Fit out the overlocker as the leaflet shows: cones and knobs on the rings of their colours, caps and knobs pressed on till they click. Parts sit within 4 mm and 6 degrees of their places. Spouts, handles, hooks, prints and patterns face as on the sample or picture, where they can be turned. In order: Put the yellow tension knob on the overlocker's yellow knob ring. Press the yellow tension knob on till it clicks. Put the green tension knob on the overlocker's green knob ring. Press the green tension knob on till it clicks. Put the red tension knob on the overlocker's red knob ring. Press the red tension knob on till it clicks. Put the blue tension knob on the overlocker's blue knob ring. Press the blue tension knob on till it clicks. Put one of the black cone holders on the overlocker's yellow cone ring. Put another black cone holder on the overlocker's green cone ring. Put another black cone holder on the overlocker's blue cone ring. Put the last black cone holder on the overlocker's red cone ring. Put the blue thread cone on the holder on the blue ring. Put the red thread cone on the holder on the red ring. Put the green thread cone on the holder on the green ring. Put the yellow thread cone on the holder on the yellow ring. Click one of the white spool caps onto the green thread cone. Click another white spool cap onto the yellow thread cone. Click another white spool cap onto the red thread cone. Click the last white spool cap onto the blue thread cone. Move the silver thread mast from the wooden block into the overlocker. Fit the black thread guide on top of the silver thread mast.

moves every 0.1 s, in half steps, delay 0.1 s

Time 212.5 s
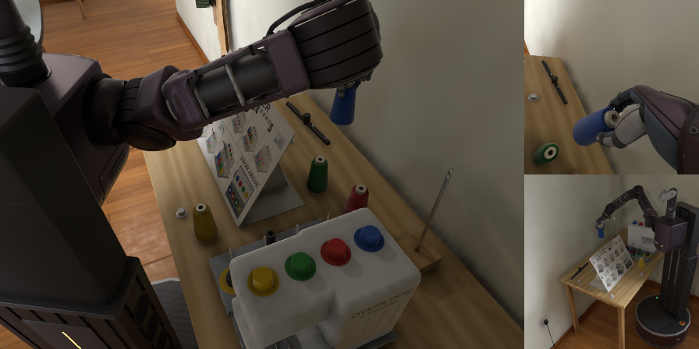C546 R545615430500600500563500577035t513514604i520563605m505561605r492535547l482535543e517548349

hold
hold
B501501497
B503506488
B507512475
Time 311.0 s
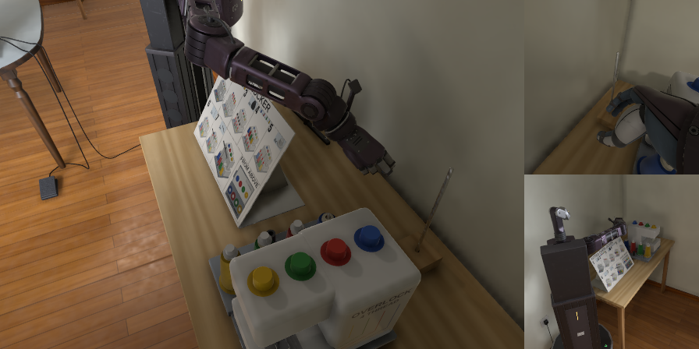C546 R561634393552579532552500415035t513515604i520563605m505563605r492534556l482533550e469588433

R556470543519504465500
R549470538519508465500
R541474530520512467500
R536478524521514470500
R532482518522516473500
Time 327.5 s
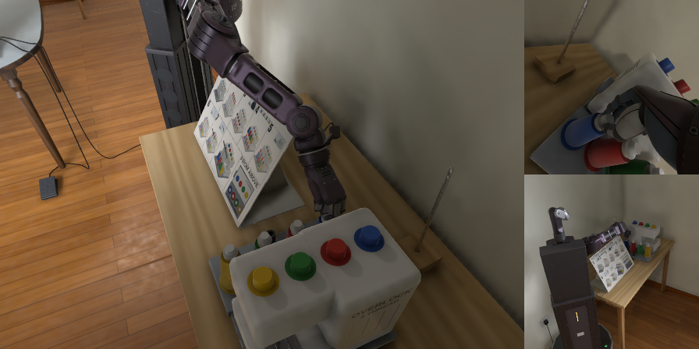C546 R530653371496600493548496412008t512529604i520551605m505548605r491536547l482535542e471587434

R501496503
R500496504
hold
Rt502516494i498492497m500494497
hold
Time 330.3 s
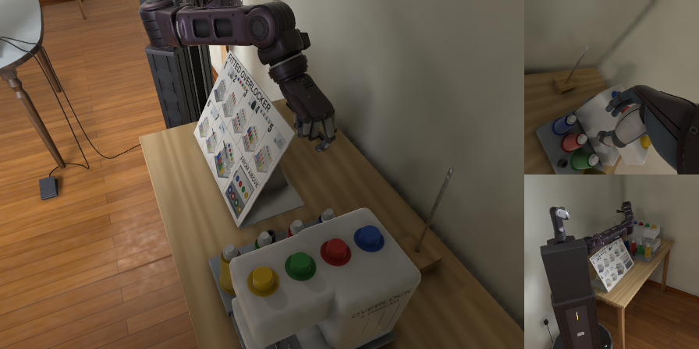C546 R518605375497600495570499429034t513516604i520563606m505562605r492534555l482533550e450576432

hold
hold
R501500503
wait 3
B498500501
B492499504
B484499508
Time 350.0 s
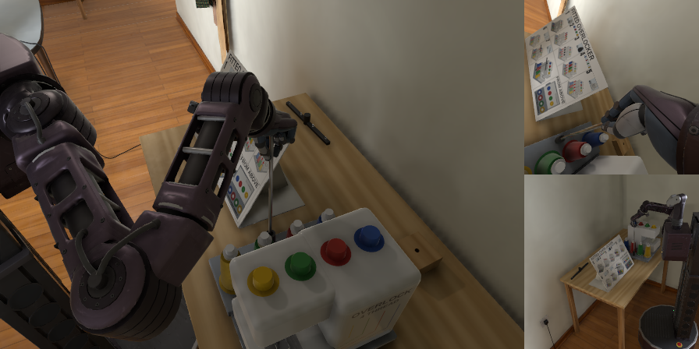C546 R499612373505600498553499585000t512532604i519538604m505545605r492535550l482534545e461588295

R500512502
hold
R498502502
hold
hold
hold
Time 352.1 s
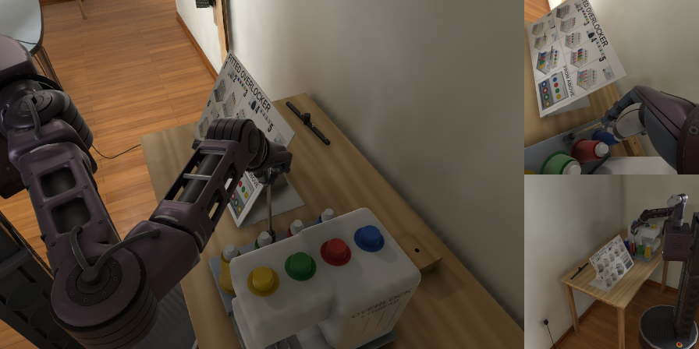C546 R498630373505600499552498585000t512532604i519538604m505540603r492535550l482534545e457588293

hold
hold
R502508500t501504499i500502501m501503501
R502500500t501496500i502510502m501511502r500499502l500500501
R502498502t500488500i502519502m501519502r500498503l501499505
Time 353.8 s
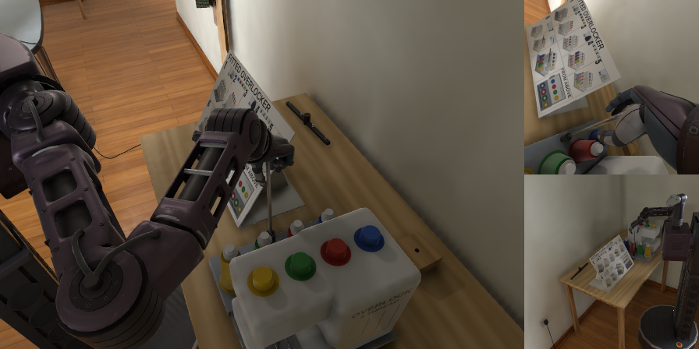C546 R499623373505600498553499585032t513517604i520562605m505562605r492534555l482533550e458588294

R500438504
R502434506
R506432512
R521446531500502500500
R536468551500504500500
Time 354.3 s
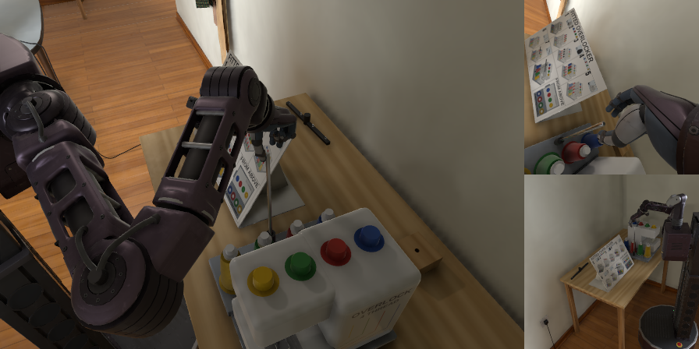C546 R500608374506600498553499585032t513517604i520562605m505562605r492534555l482533550e462587296

R553498566
R561518570
R552532554500498500500
R535536535500496500500
R517526515
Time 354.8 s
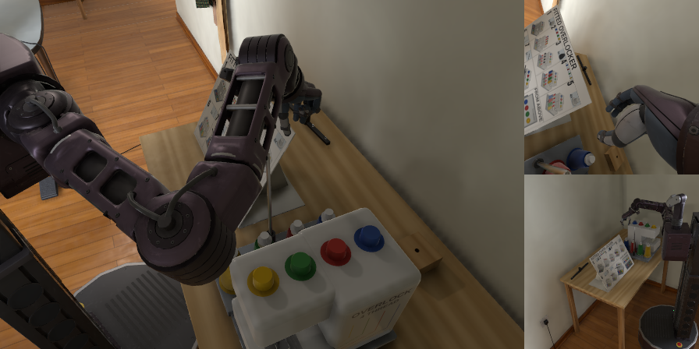C546 R512607388504600498554499584032t513517604i520562605m505562605r492534555l482533550e476583309

hold
hold
hold
B503498504
B513492516
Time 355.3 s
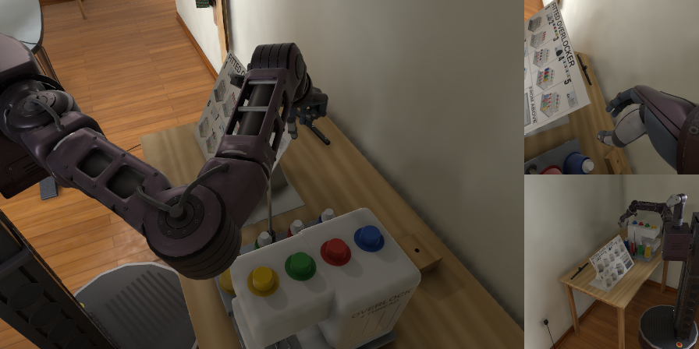C546 R514610390505600498552499585032t513517604i520562605m505562605r492534555l482533550e478584311

B527485531
B539479544
B546475552
B548474555
B545476552
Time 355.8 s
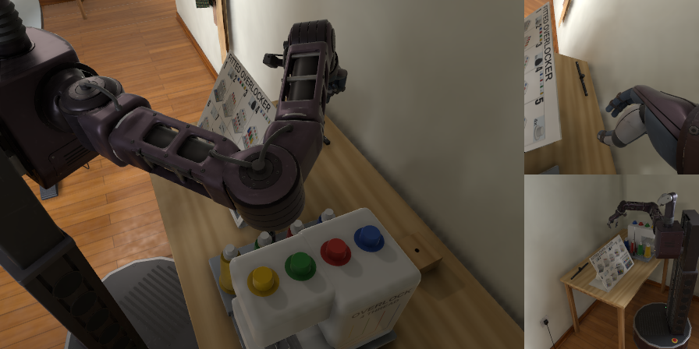C546 R529611413505600499541499591032t513517604i520562605m505562605r492534555l482533550e501584330

B536480543
B525487529
B511494513
hold
hold
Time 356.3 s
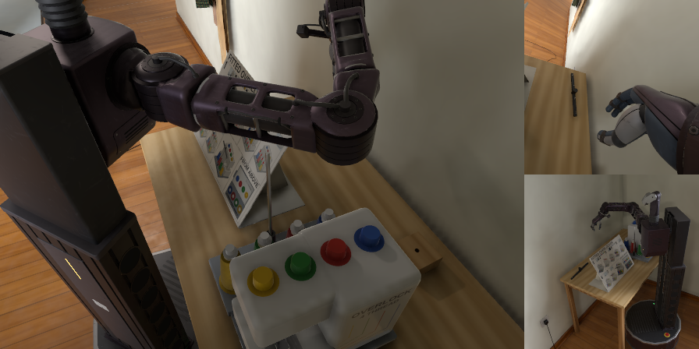C546 R540611442505600499528500596032t513517604i520562605m505562605r492534555l482533550e524584354

hold
hold
hold
hold
hold
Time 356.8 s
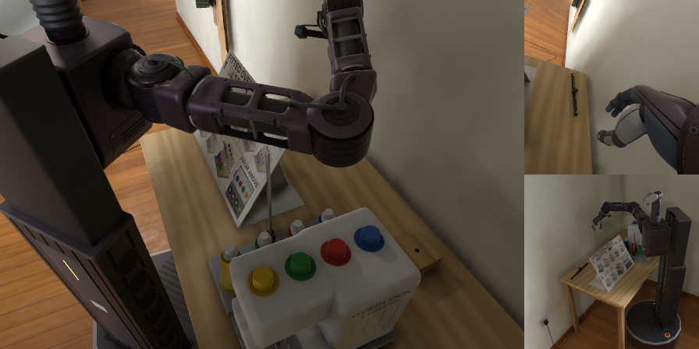C546 R539611440505600499529499596032t513517604i520562605m505562605r492534555l482533550e524584354

R498516520t500497500i500502500m500503500
R501538541
R507564559i500502500
R510578566
R509586568500498498500
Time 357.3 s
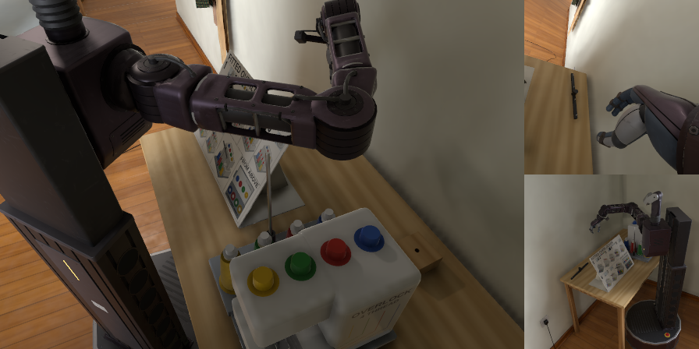C546 R540620449505600499529500596037t512514604i520564605m505564605r492534555l482533550e527585362

R509586568500494498500
R507586569499488494500
R503584570498484489500
R495572567499476485500
R492558562498470483500
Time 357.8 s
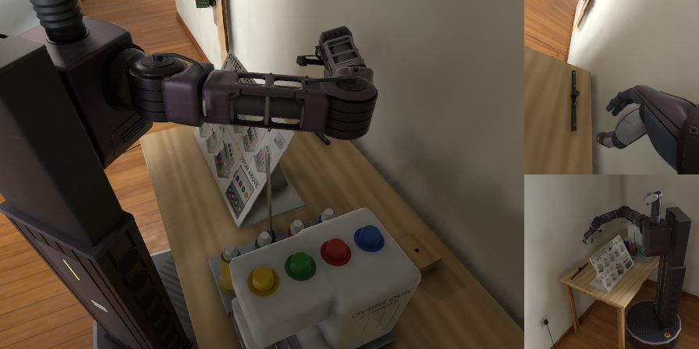C546 R542640464508600498521500598038t512514604i520564605m505565605r492534555l482533550e530589376

R487544559499468479500e501510558
R482532553499468477500e500498555
R478518552499472477500e498488553
R474510554500476480500e497482559
R470506561502486484500e494488564
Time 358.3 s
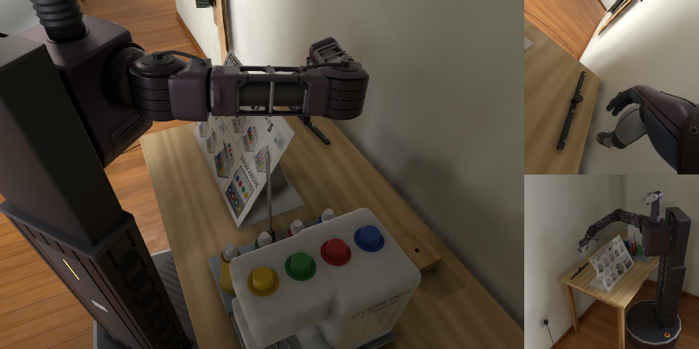C546 R540650479525597501495500600038t512514604i520564605m505565605r492534555l482533550e530591391

R467510566501496488500e489502569
R470534561502504492500
R475562548501508496500
R483586529500508498500
R488594516502506500500
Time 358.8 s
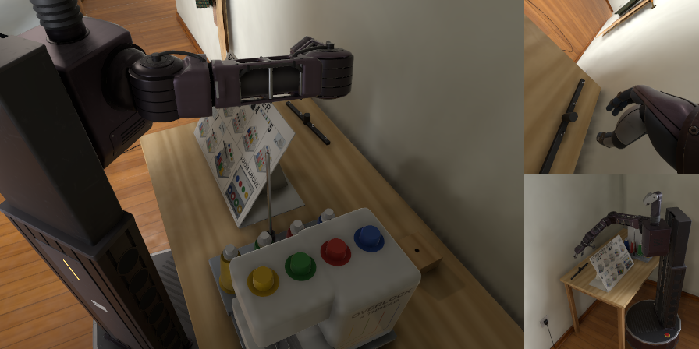C546 R533660495534594502492501600038t512514604i520564605m505565605r492534555l482533550e526596410

R495582505502504500500
R496558499
R496532499
R498512500
hold
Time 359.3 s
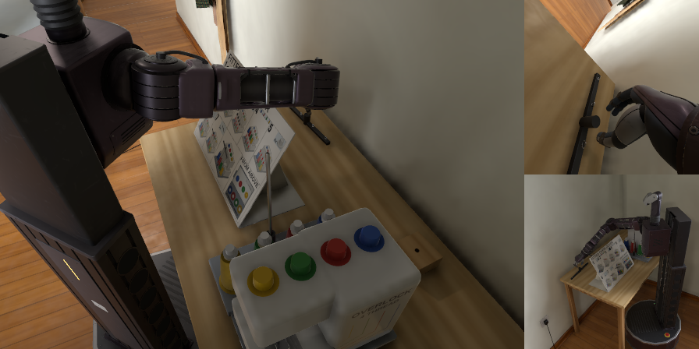C546 R532676497534594502495500600038t512514604i520564605m505565605r492534555l482533550e523604413

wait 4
R498498498
R497498495
hold
hold
R498498500
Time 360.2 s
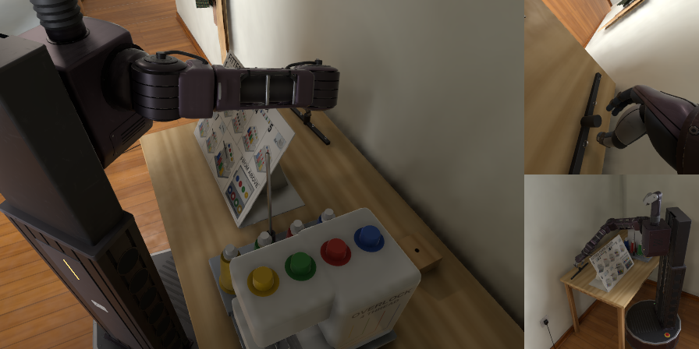C546 R532676496534594502495500600038t512514604i520564605m505565605r492534555l482533550e524604413

hold
R498508502
R497524503
R497534503
R498532502
R498524500
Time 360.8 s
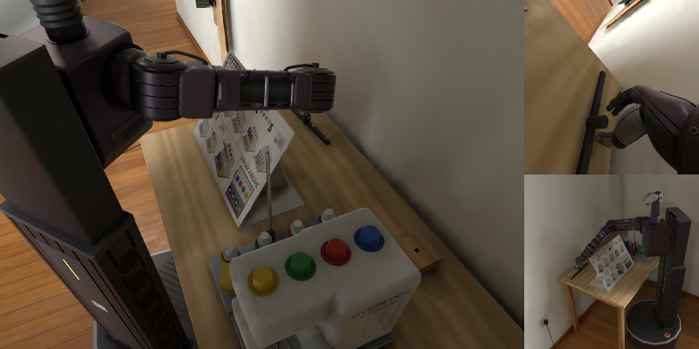C546 R532682497534594502494500600038t512514604i520564605m505565605r492534555l482533550e522607415

hold
R498504500
hold
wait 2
Rt500506500i500495500m500495500
R496500499
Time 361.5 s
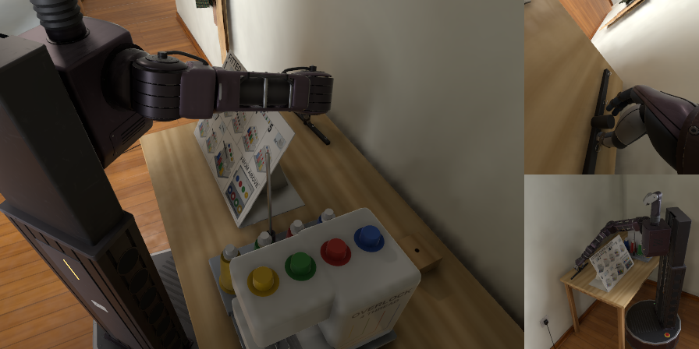C546 R532684497534594502494500600038t512514604i520564605m505565605r492534555l482533550e521608415

Ri500494500m500495500
Rt500504500i500494500m500495500
Rt500504500i500494500m500495500
Ri500494500m500495500
Rt500504500i500494500m500495500
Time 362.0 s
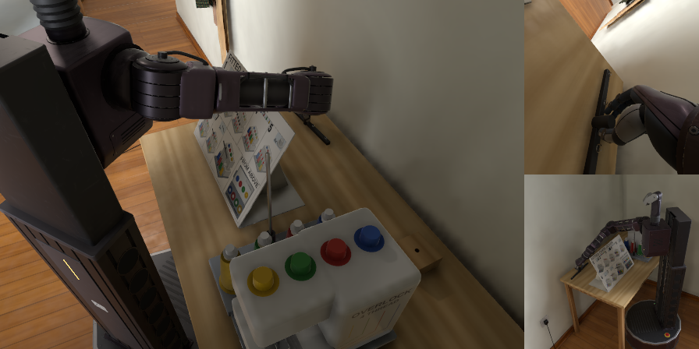C546 R532684497534594502495500600022t513521604i520556606m505557605r492534555l482533550e521609415

Rt500504500m500495500
Rt500499500i500499500m500495500
Rt500502499i499497499m500499499
Rt501511497i499493498m500497498l500500499
Rt502519495i499491497m500494497r500500497l500500498
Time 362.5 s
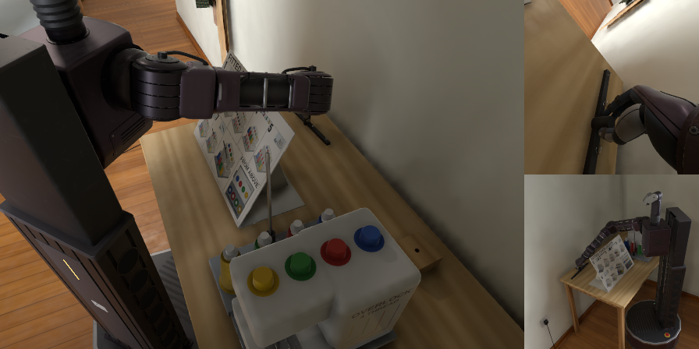C546 R532684497534594502494500600017t512521605i520552606m505551605r492534555l482533550e521609415

Rt502517495
Ri498491497l501500498
R498492500m500493497r500500498l501500498
R498484498t501516495r500500498
R498466498r500500498l500500498
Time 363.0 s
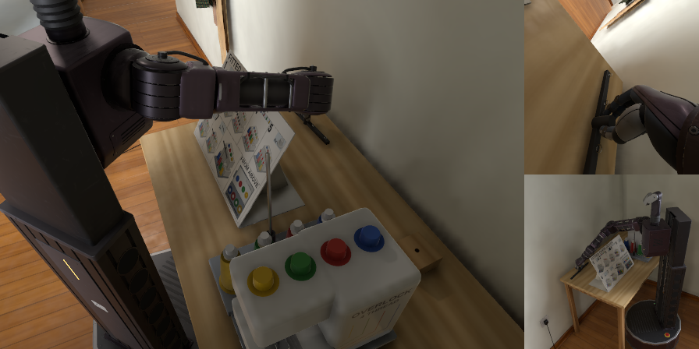C546 R532683497534594502495500600014t513524604i520551606m505551605r492534552l483533547e521608415

R499448496i498490497m499492497r500500498l500500498
R502422492498504500500t502517495r499500498
R503404484498506500500i498490496m500492496r499500498l500500498
R508396475500510500500t502518494i498490496m500491496r500501498
R510398465500512500500t502520493i498489496m500490495l500501499
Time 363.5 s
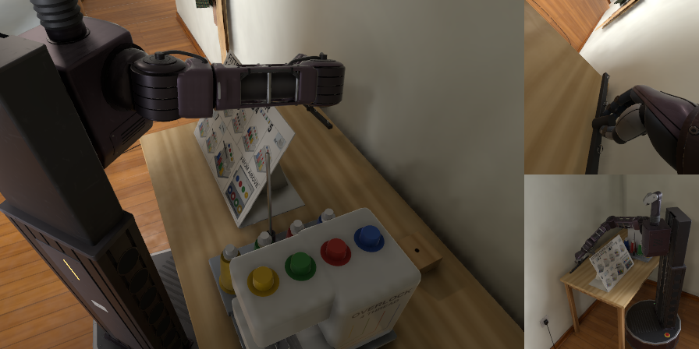C546 R533666494534594501497500600014t512524604i520550606m505551605r492534549l482533544e525600411

R513402460500514500500r500501499
R516402456500516500500r499501499
R519404453500520500500l500501499
R522406449500522500500
R522408448498524500500
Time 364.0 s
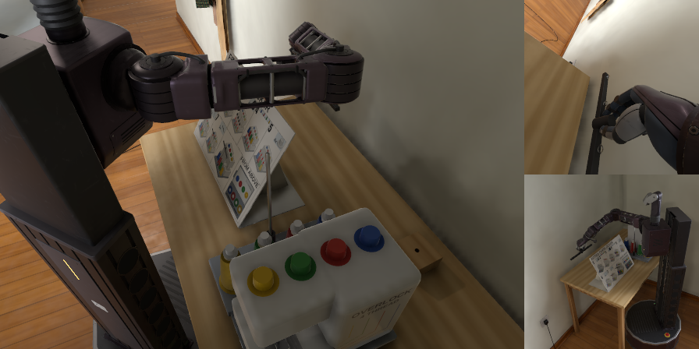C546 R537641483534594496512500599013t512525604i521550606m505551605r491535547l482534543e530588398

R520412445498524500500
R519412445500524500500
R517412442500524500500
R513412443500522500500e497466456
R510416447498520500500e495460466
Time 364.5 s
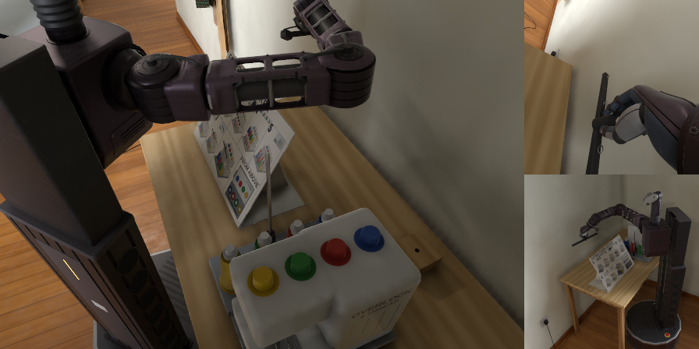C546 R543619469532594489532500595013t512525604i521550606m505551605r491535547l482535543e531581386

R509430459498516500500e495468476
R506448473498512500500e496476483
R503470486e497482487
Re499494496
hold
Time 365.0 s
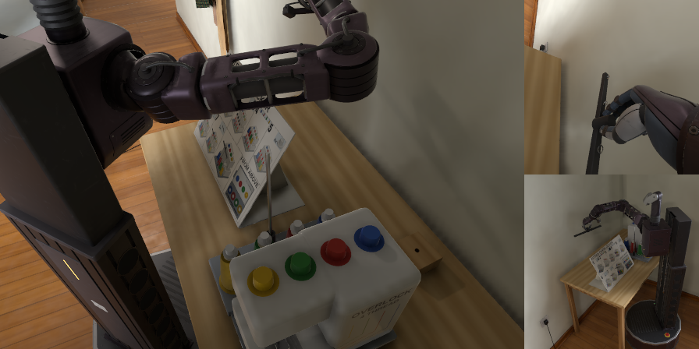C546 R545605461531594486542500591013t512525604i521550606m505551605r491535547l482535543e530573379

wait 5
R498500502
hold
hold
hold
B499503498
B497511494
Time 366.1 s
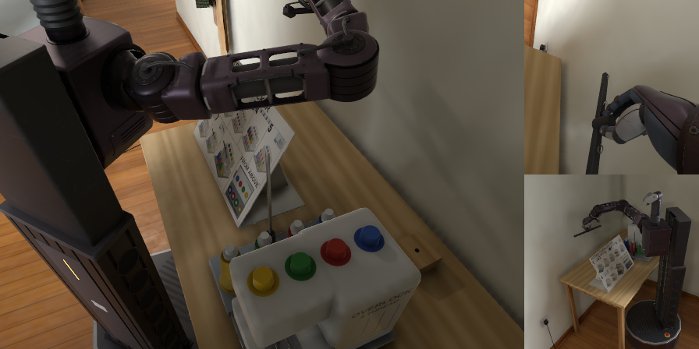C546 R545606461531594485542500591013t512525604i521550606m505551605r491535547l482535543e530573380

B493523487
R489494502 B490535480
B487545475
B485552471
B484557468
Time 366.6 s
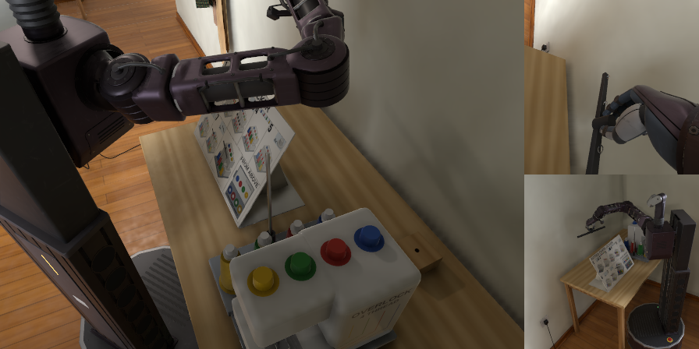C546 R534605456530594484547500588013t512525604i521550606m505551605r491535547l482535543e514573376

B483561465
B483561465
B484559466
B485555469
B487548473
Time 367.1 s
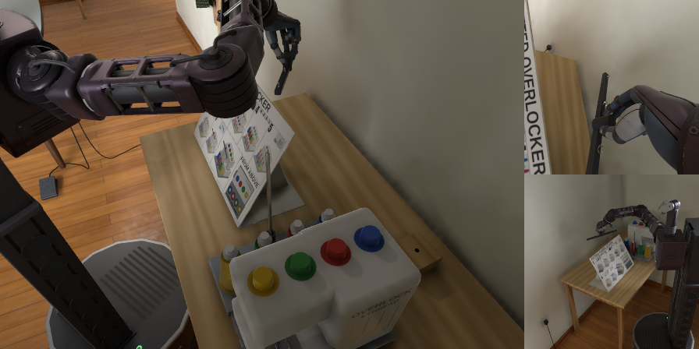C546 R508605447528594480558500581013t512525604i521550606m505551605r491535547l482535543e479573371

B489539477
Rt503520493i497488496r500501500 B492529483
B494518489
B498507496
hold
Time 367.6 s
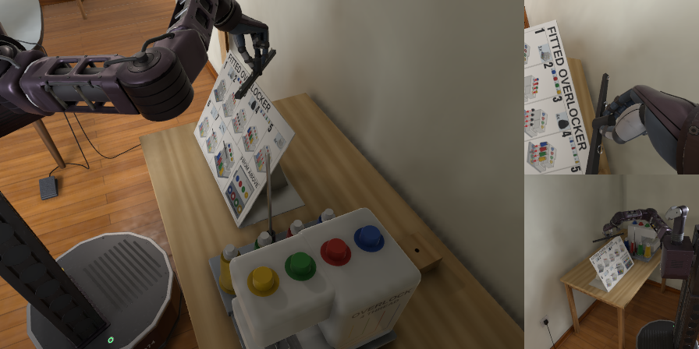C546 R492605444527594477564500577013t513525604i520550606m505551605r491536547l482535543e457573369

hold
hold
hold
hold
hold
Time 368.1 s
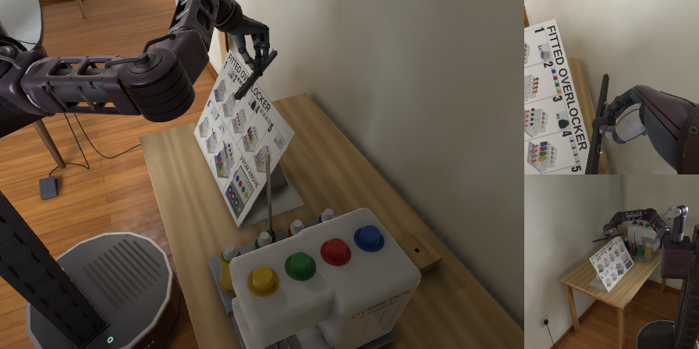C546 R493606444526594478564500577013t513525604i520550606m505551605r491536547l482535543e457573370

hold
R497498474500504500500e491500476
R496498446500506500500e482504455
R490500416e469518425
R488504400500498500500
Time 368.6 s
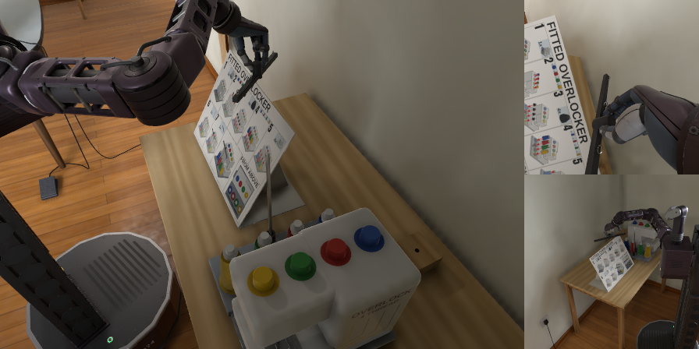C546 R493605439526594477566500575013t513525604i520550606m505551605r491536547l482535543e456573365

R487508394
R491510396
R498508404500508500500
R506506410500516500500
R515502425498526500500
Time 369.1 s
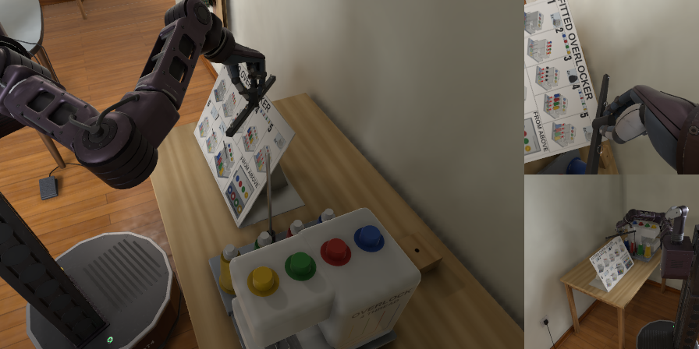C546 R491607413526594478566499575013t513525604i520550606m505551605r491536547l482535543e444586345

R521496437498534500500
R524492453498538500500
R522488461500536500500t501520493i498488495m500491496
R520486465500536500500e494450500
R520482465500538500500e490432500
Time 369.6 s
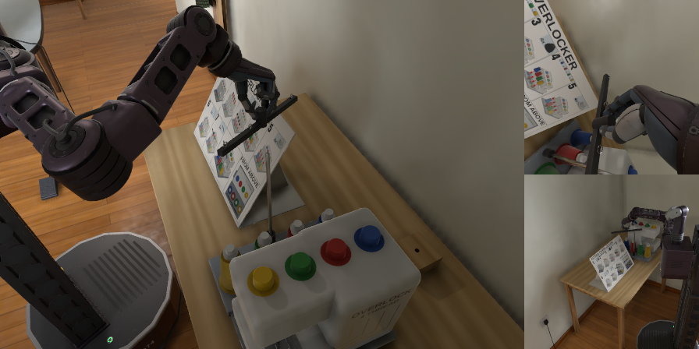C546 R496607397518594471584500554013t513525604i520550606m505551605r491536547l482535543e438581339

R518476463498538500500e488424505
R516466463498538500500e488426509
R512456459498538498500e484428509
R506454452500536498500e476430507
R500456448500534498500e468428505
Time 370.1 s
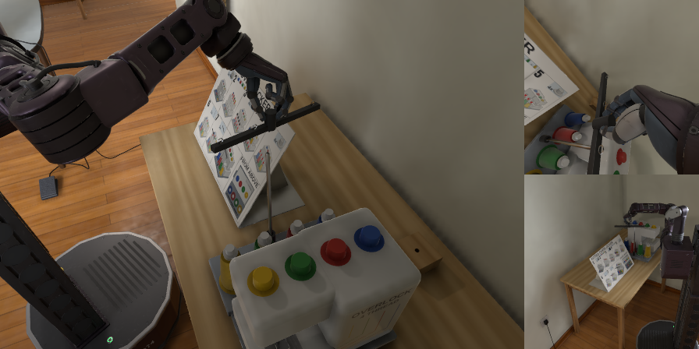C546 R501599385506594466598500519013t512525604i521550605m505551605r491536547l482535543e434560341

R496464448500530500500e464430508
R492490456500524500500e470446507
R492516466500516500500e476462505
R495536482500508500500e486476505
R498544492e496482510
